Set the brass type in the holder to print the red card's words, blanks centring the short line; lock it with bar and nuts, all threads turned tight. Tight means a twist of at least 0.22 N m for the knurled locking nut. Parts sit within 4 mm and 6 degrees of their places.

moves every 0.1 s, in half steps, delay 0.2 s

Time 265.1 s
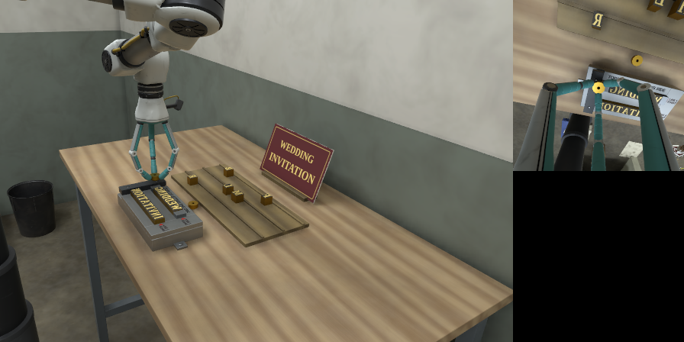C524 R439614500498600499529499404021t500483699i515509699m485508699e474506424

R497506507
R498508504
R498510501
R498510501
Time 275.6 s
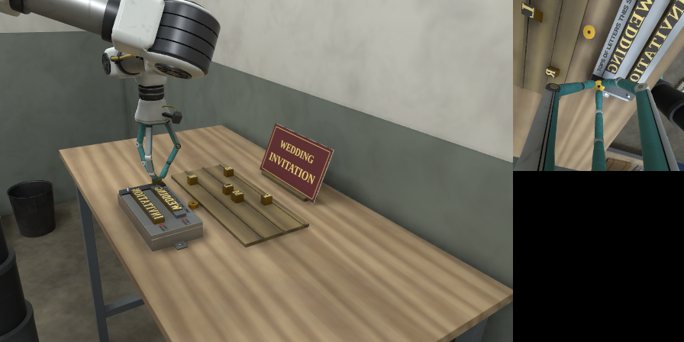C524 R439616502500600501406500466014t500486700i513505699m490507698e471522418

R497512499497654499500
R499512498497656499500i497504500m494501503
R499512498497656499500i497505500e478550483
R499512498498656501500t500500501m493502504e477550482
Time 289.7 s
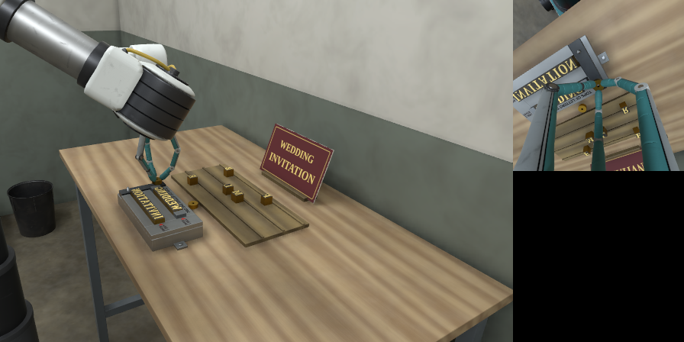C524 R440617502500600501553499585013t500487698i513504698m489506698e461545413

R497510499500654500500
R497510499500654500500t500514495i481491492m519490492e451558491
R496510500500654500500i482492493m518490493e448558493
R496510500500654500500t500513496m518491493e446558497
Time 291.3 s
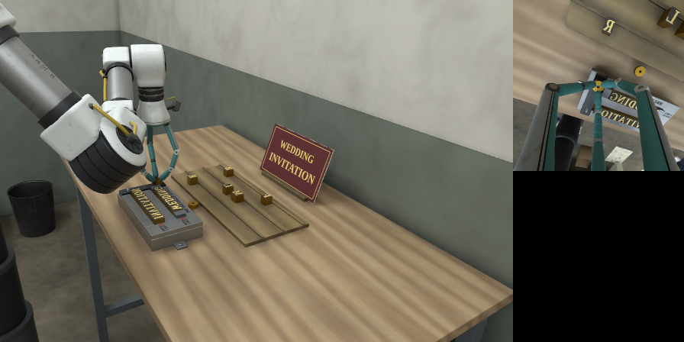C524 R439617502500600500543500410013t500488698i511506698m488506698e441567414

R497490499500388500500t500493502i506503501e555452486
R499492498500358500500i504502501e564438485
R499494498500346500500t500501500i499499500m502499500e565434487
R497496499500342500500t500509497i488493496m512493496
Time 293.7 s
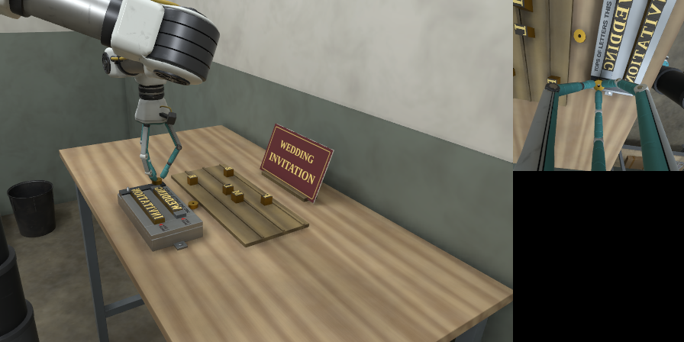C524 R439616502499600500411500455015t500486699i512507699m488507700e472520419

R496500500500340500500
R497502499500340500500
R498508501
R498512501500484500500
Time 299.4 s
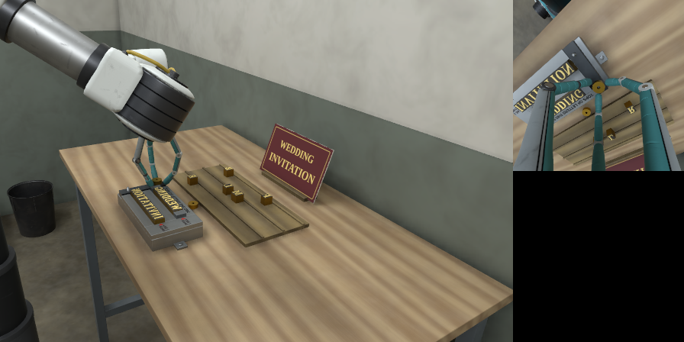C524 R440619501500600500555500583030t500478700i518511700m482511700e461545413

R494498502500514500500t500507500i496497500m504497500
R496498500500510500500i496497500m504497500
Rt500504498i496498498m504498498
Rt500510495i489493495m512494495
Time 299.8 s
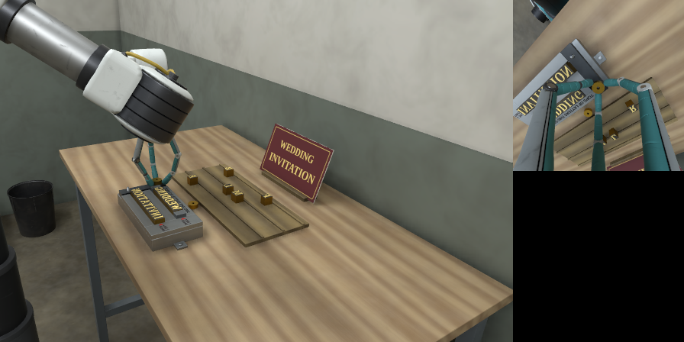C524 R439619502500600500560500580024t500482700i516509700m484509700e460545413

Rt500515494i482490493m518490493
Rt500517494i479488492m520488492
Rt500525490i469482485m530482485
Rt500527489i468480483m532481484
R498496501500508500500i468481484
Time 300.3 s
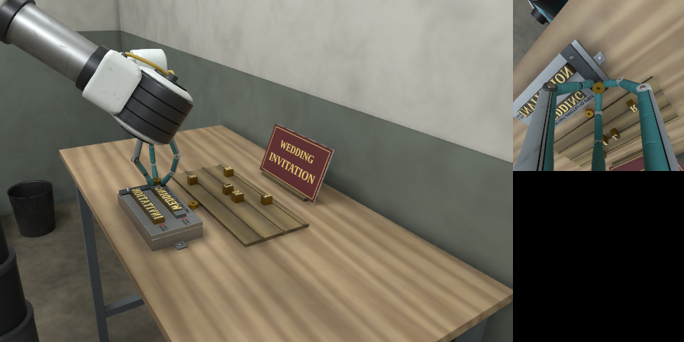C524 R439619502500600500561500579020t500484699i514509699m486508699e460546413

R498496501500516500500i468480483m533481483
R498496501500522500500t500527489i467480483m534481483
R497496502500524500500
R497496502499524498500
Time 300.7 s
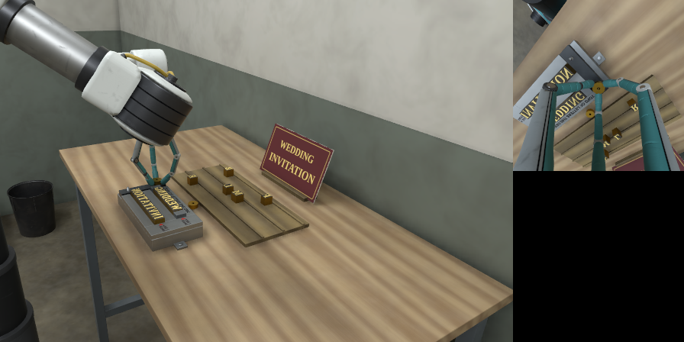C524 R439619502500600500565500576019t500484698i514508698m487508698e460546412

R497496502499524498500i465482482m532479483
R497496502500520500500
R497496502500516500500m531478483
R497496502500514500500
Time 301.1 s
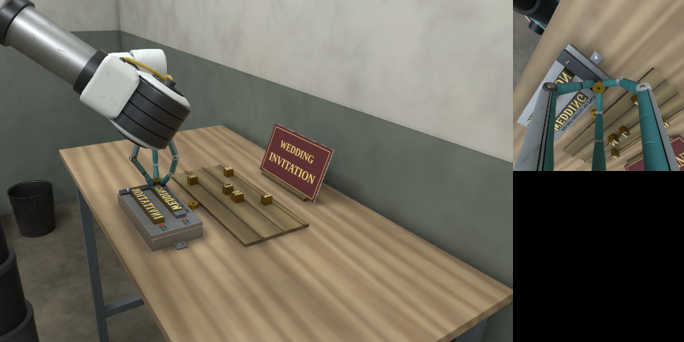C524 R439619501500600500574500567019t500484698i515507698m487509698e459547413

R497496502500512500500
R497496502500512500500
R498496501500510500500e502496496
R498496501500510500500e503496498
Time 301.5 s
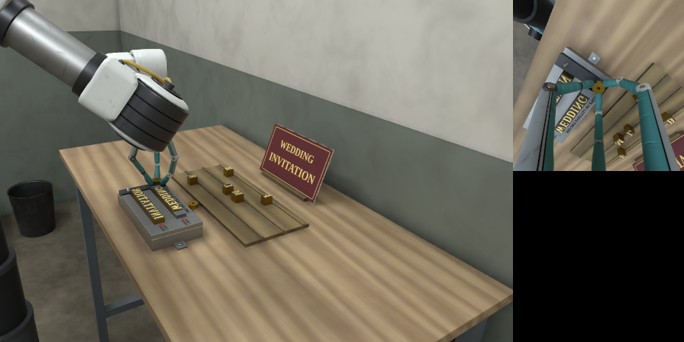C524 R439619502500600500579500561019t500484698i514508698m487508698e458548412

R497496502500510500500
R497496502500510500500i464483482m531477483
R497496502500512500500
R497496502500512500500
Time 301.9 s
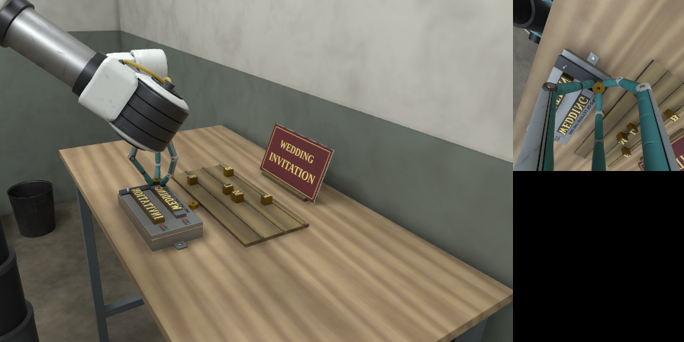C524 R439619501500600500582500557019t500484698i514507698m487509698e458548412

R497496502500512500500
R497496502500512500500
R497496502500510500500t500527490i463485482m530475483
R497496502499508498500
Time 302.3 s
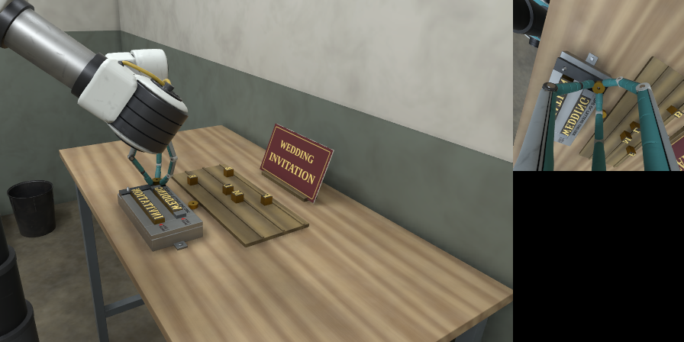C524 R439619501499600500586500552019t500484698i515507698m487509698e458549412

R497496502499506498500
R497496502500506500500t500526490i463486482m529474483
R497496502500506500500
Ri463487482m528474483
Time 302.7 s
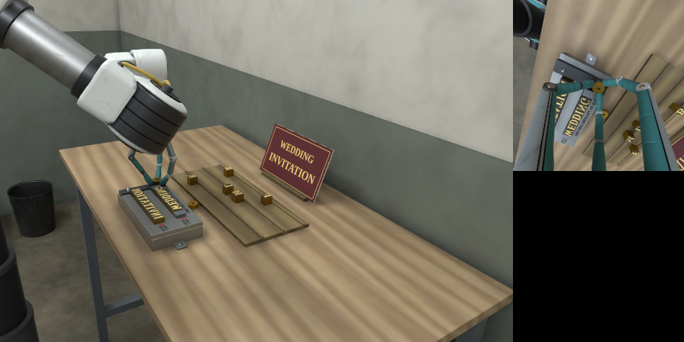C524 R439619501500600500588500548019t500484698i515506698m488509698e458549413

R497496502500504500500
R497496502500504500500
R497496502500506500500i462488482m528473483
hold
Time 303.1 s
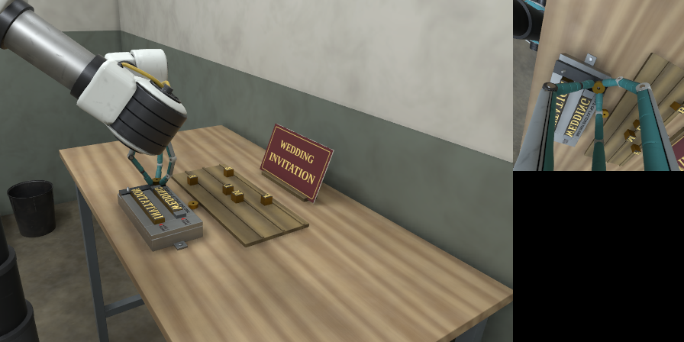C524 R439619502500600500589500546019t500484698i515506698m487509698e457550413

R497496502502506499500
Ri462488482m528472482
R498496501500506500500
hold
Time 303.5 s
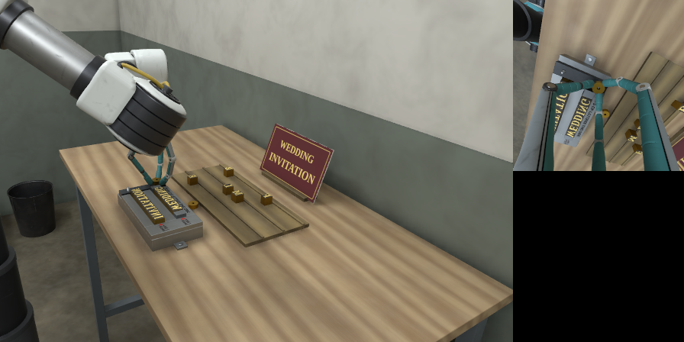C524 R439619502500600500590500545019t500484698i514507698m487509698e457550413

hold
R497496502500504500500t501526490i461489482m528471482
R497496502502506499500
hold
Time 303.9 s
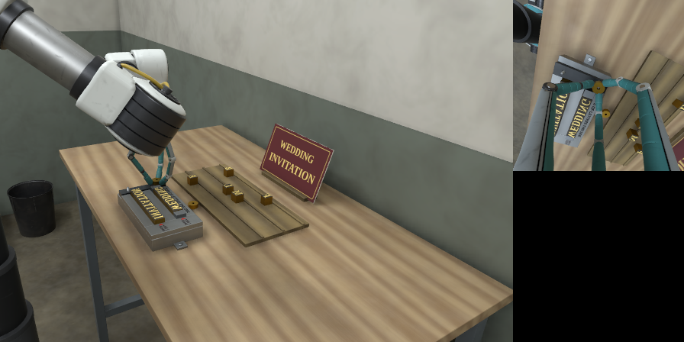C524 R439619502500600500590501543019t500484698i514507698m487509698e457550412

R498496501500506500500
hold
R498496501500506500500
hold
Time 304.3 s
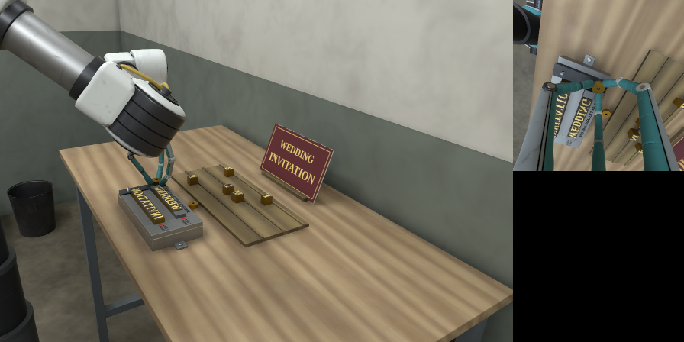C524 R439619502500600500591500541019t500484698i514507698m487508698e457550412

R497496502500506500500
hold
R497496502499506498500
Rt501526490i461489482m528470482
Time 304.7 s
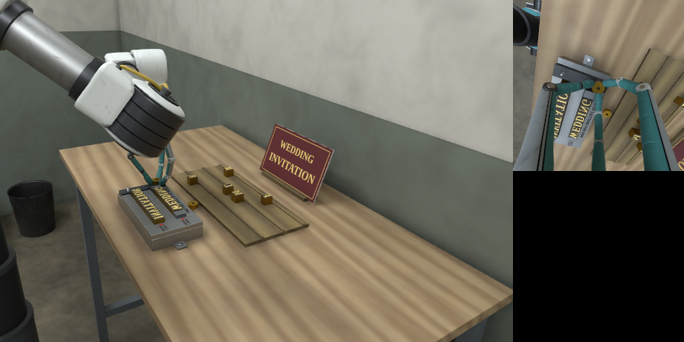C524 R439619502500600500592500539019t500484698i514507698m487508698e457551412

R497496499500506500500
R498496501500506500500
hold
hold
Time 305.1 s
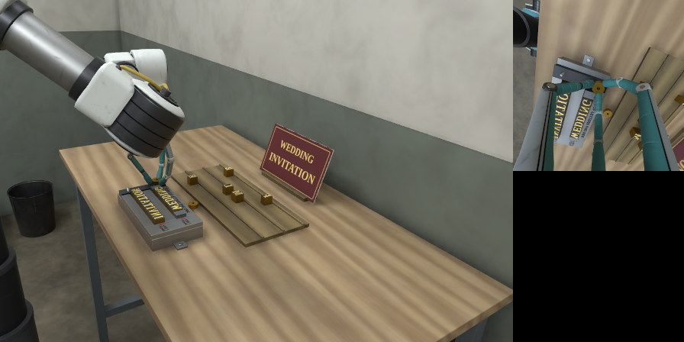C524 R439619502500600500593500538019t500484698i514507698m486508698e457551412

R497496502500506500500
hold
R498496501500506500500
R497496499500506500500
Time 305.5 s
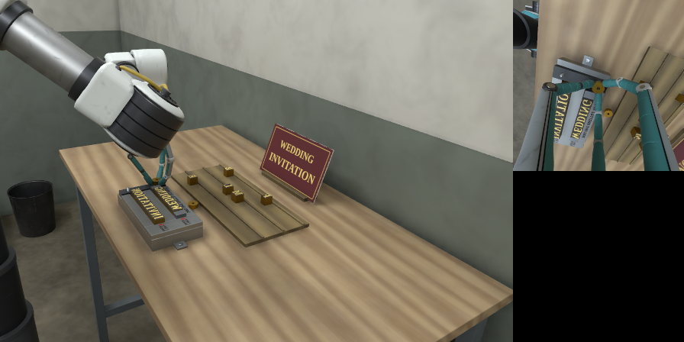C524 R439619502500600500593500536019t500484698i514507698m486508698e456551412

hold
R496496500500506500500
R498498501500500500500t501526491i460490482
hold
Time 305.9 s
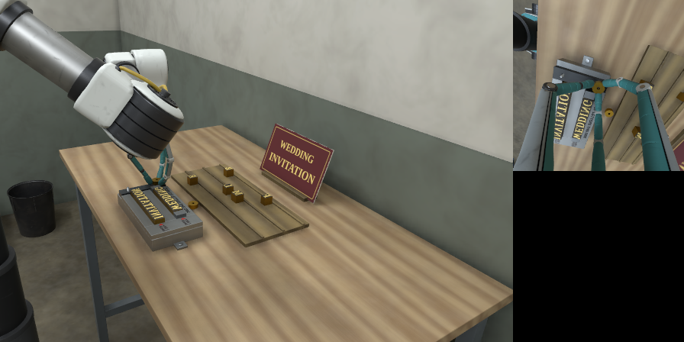C524 R439619502499600500594501534019t500484698i514507698m486508698e456551412

hold
hold
hold
R497496499499492498500t501520493i472489487m522478487
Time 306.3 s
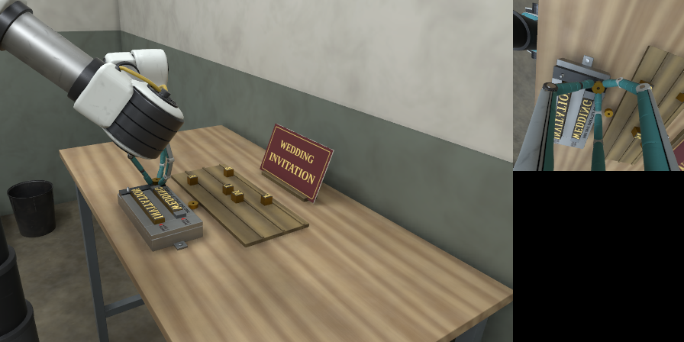C524 R439619502499600500594501535019t500484699i513508698m486507698e456551412

R497496499499484498500t500507498i489497497m507492497
R497494499499478498500t500499500i500501500m499500500
R497494499500480500500t500499500i501501500m499501500
R497492499500484500500t500498500i501501500m499501500
R497492499500488500500m499500500
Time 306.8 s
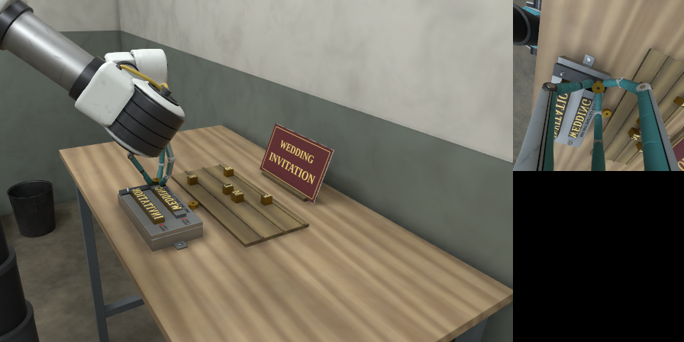C524 R439619502500600500591500541021t500483699i515508699m485508699e457550412

R497484502m499500500
R497480502i500500499
R498480501
R497488499i501500500m499501500
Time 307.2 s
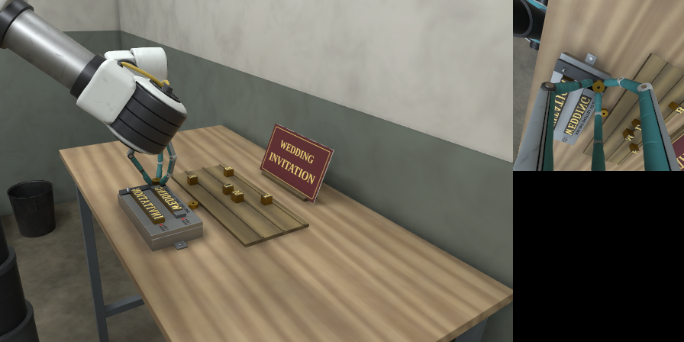C524 R439618501500600500587500549025t500481699i516510699m484508699e458549412

R497494499t500499500i502501501
Rt500498500m499502500
hold
hold
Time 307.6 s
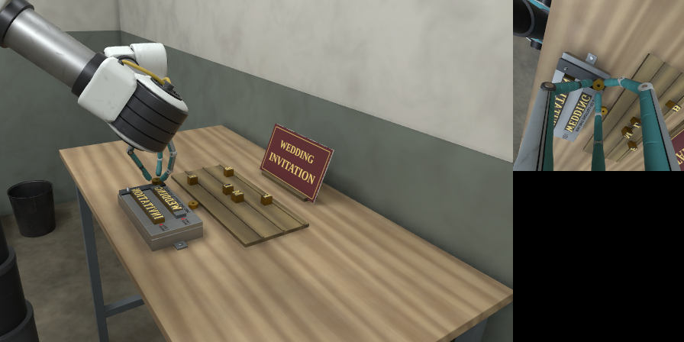C524 R439616501500600500587500549027t500480699i517510699m483510699e458549413

R517488496t500498500i503502500m497501500
R535482492501504497500
R556480488499520491500
R564486485498538482500
R577492484500562469500
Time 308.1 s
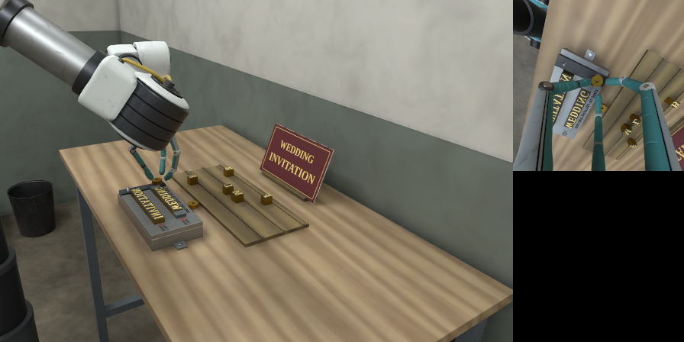C524 R443615501500600500588500548033t500477699i520512699m480511699e459548412

R585500481500578460500e494508494
R587514480504586455500
R581528482507584455500
R558540487510566463500
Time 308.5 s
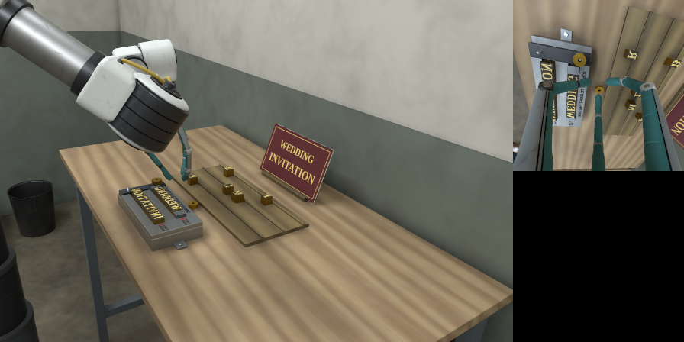C524 R456614498515599497597485517034t500477699i521512699m480511699e459548410

R535542492507544474500
R514532496505524485500
hold
R500506500
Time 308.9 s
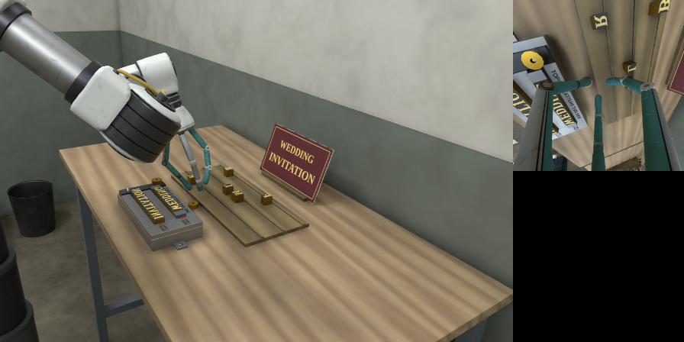C524 R467620495532595492593467482034t500477699i521512699m480511699e455552411

R498500501
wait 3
R498510501
R499524503502498499500
R498534504
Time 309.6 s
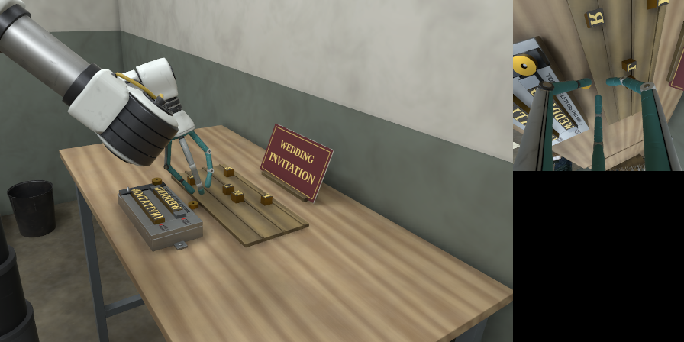C524 R468621495533594492592466479034t500477699i521512699m480511699e454554411

R499532503e497504495
R497524502
R497518499
R500510496
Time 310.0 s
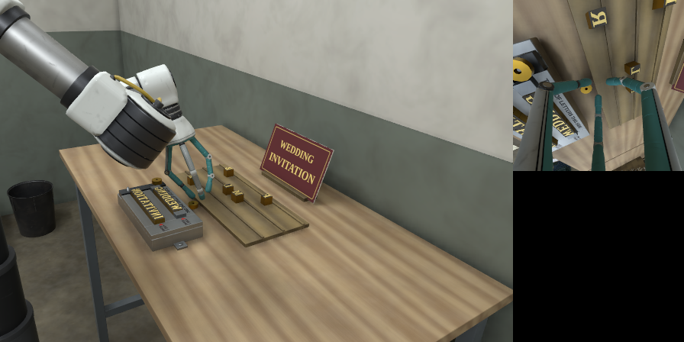C524 R468626496534594493592466479034t500477699i521512699m480511699e453555411

R502504489
R504500483
R504498481
R504498481
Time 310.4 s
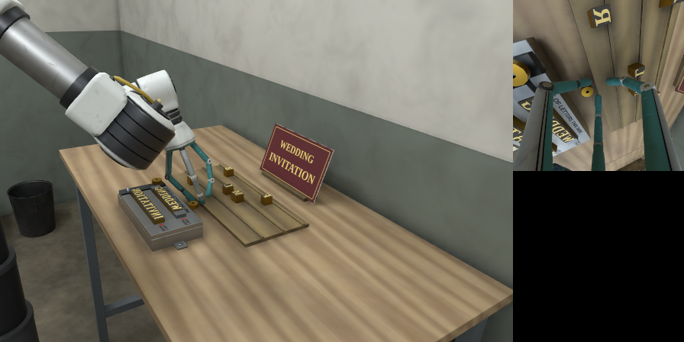C524 R468628495534594493592466479034t500477699i521512699m480511699e453555410

R503496482
R501496490
R501494497
R499484503
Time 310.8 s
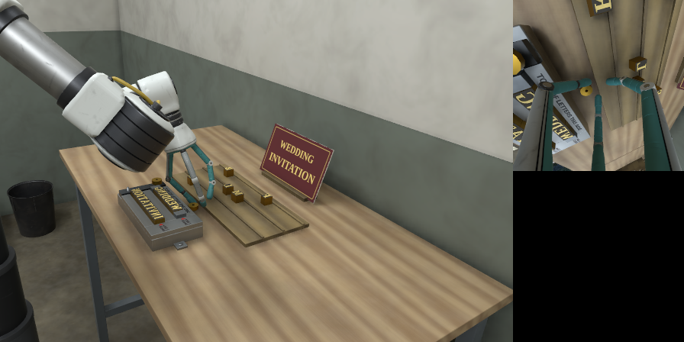C524 R469628492534594493592466479034t500477699i521512699m480511699e453555407

R499472503
R497458502
R497454499e515484498
R496464500
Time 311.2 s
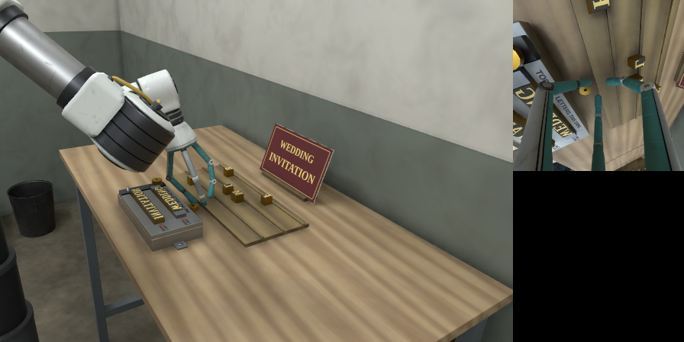C524 R470626492534594493592466479034t500477699i521512699m480511699e454554406

hold
hold
hold
hold
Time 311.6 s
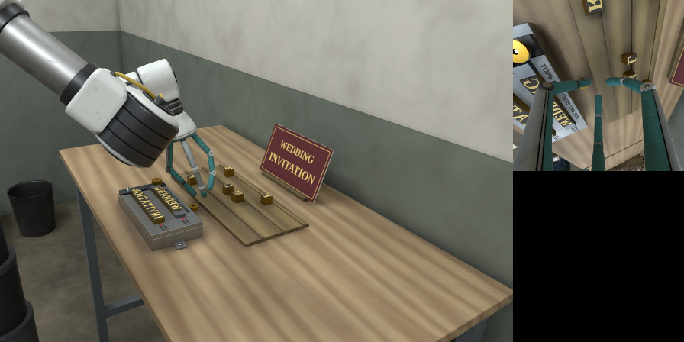C524 R470621492534594493592466479034t500477699i521512699m480511699e455552406

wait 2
R494476499t500501500i498499500m502499500
R493458497498496501500t500508498i489494497m511494497
R491450494494480506500t500501500i497498500m502499500
R489460490488458510500t500509498i489493497m511494497
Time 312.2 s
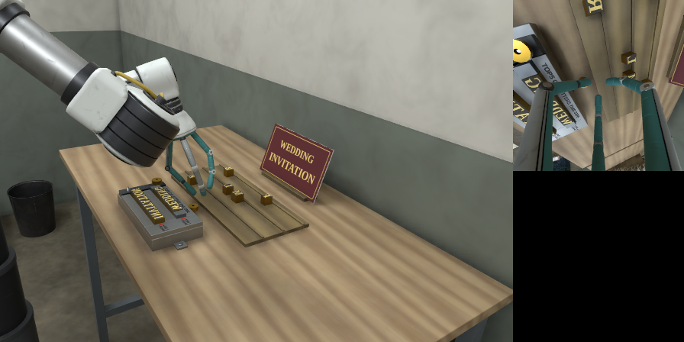C524 R469619492534594493592466479032t500478699i520511699m481511699e456552407

R485476488480432517500t500496502i505503502m495503502e529454479
R484488486476410522500e533446474
R485500488476396525500e532444472
R488510489477390527500e529448472
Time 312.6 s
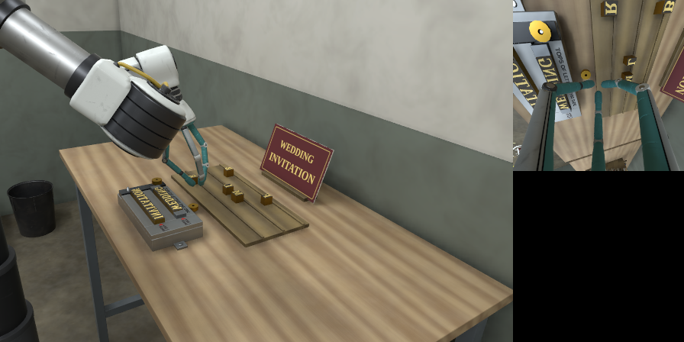C524 R468614490530595494596471504021t500482699i514508698m486508698e458548405

R490516492481388526500e523452473
R495520492484386527500e521456477
R497520495487384525500e519458478
R498522497490384525500
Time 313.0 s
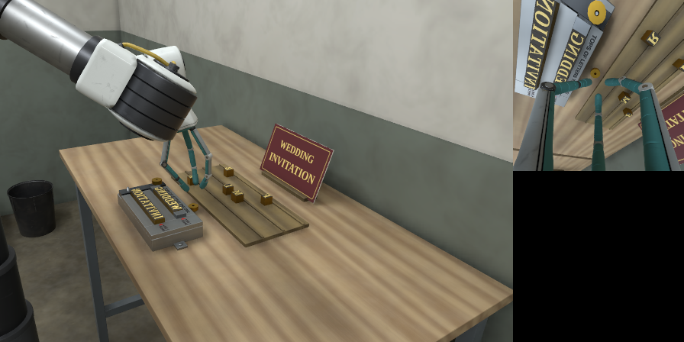C524 R465616489519598496578487561030t500478700i518511700m482510699e463540401

R499522498493388523500
R500522500497396521500
R499524498500418514500
R499524498502442511500
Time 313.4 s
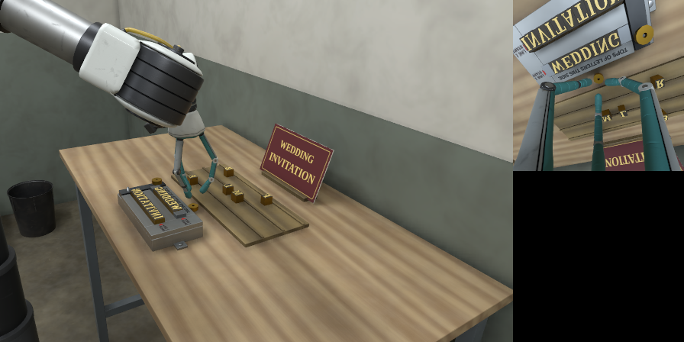C524 R465620488506600499528499596030t500478700i518511700m482510699e466534399

R497518499502468506500
hold
hold
hold
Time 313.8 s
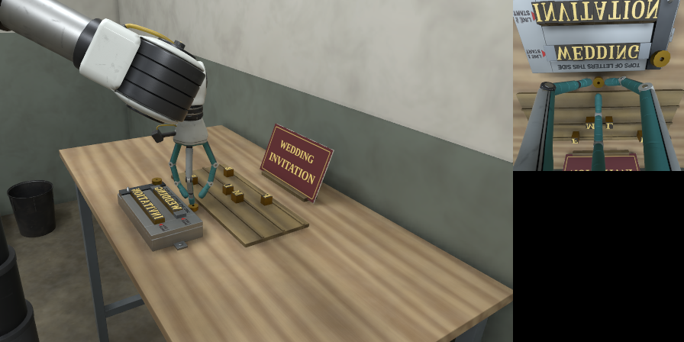C524 R464623488500600500497500600030t500478700i518511700m482510699e467532398

hold
R497508499
R497518499499498498500
R497526499
R498526501
R498520501500500500500
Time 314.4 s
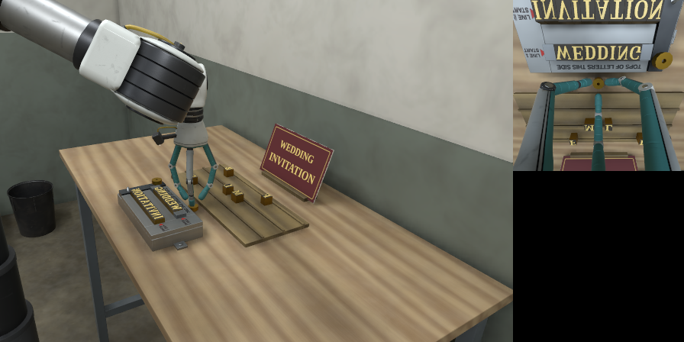C524 R464625488500600500496500600030t500478700i518511700m482510699e466533398

R498514501t500504500i498498500m502499500
Rt500509500i493496500m507496500
Rt500512500i490494500m510494500
Rt500504498i495497498m504498498
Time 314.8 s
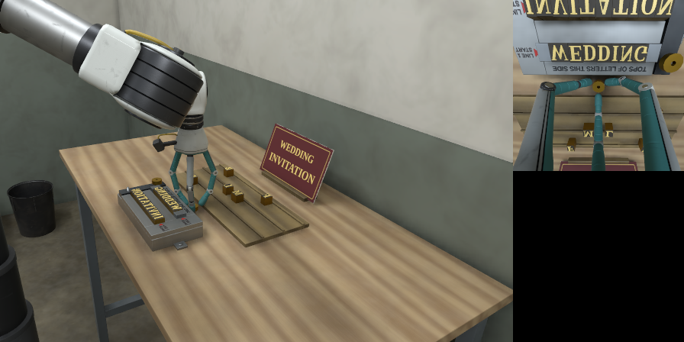C524 R464629488500600500495500600029t500479700i518511700m482510699e466535399

Rt500506496i490494495m509495495
Rt500507496i489493495m510494495
R498496501i490494496
R496474500m509494497
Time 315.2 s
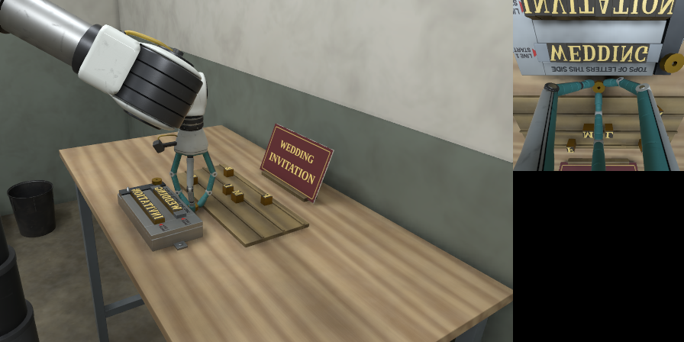C524 R464629488500600500495500600022t500484699i515509700m485509699e466535399

R496454500500496500500
R497440502500474500500e515464493
R496442500500448500500e518456495
R488442500500416500500
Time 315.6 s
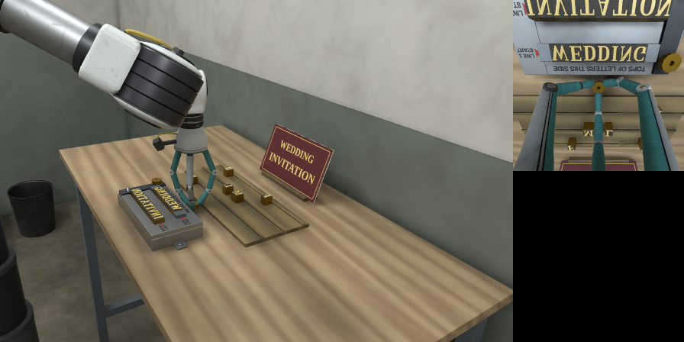C524 R464627488500600500495500600021t500484699i515508699m485509699e466534399

R479444501498394501500
R467448500498380501500
R456454502498374501500
R446462501500372500500
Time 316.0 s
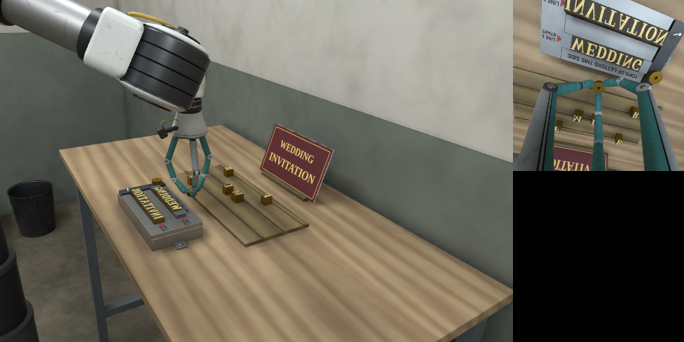C524 R463618488500600500459500591021t500484699i515508699m485508699e469527398

R440470503500370500500e513464509
R436478500500370500500
R435486501500370500500
R433490500498370501500
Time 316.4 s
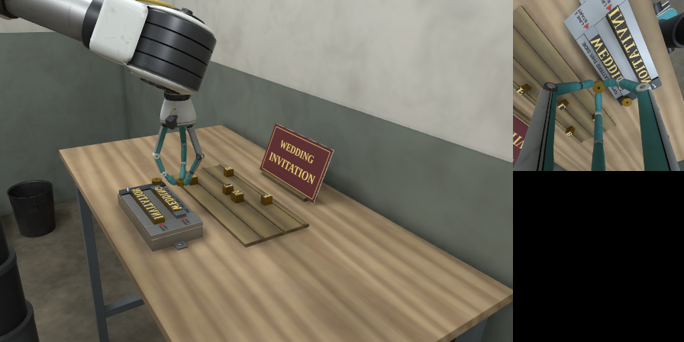C524 R456612488500600500410500544021t500484699i515508699m485509699e471522399

R432494501498370501500
R432496501500370500500
R432498501500370500500
R433498500500370500500e507478529
